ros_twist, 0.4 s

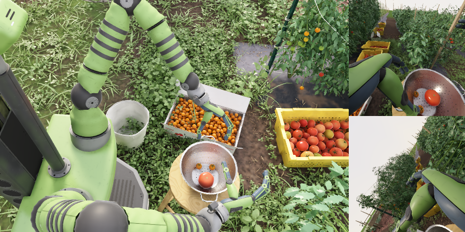R 657 -61 944, 21 98 0, 98 -21 0, 118, tips 15 -28 141, 23 110 144, 6 110 144. L 583 156 788, 3 -60 -80, -100 -6 0, 97, tips 15 15 143, 23 -96 144, 6 -97 144. Camera 400 -482 1824, 1 58 -82, 100 5 5

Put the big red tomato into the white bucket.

right_twist: {linear: {x: 0.000, y: 0.000, z: 0.000}, angular: {x: 0.00, y: 0.00, z: 0.00}}
right_gripper: {position: 0.118}
right_thumb: {thumb_x: 0.000, thumb_y: 0.000, thumb_z: 0.000}
right_index: {index_x: 0.000, index_y: 0.000, index_z: 0.000}
right_middle: {middle_x: 0.000, middle_y: 0.000, middle_z: 0.000}
left_twist: {linear: {x: -0.005, y: -0.047, z: -0.042}, angular: {x: 0.00, y: 0.00, z: -0.09}}
left_gripper: {position: 0.097}
left_thumb: {thumb_x: 0.000, thumb_y: 0.000, thumb_z: 0.000}
left_index: {index_x: 0.000, index_y: 0.000, index_z: 0.000}
left_middle: {middle_x: 0.000, middle_y: 0.000, middle_z: 0.000}
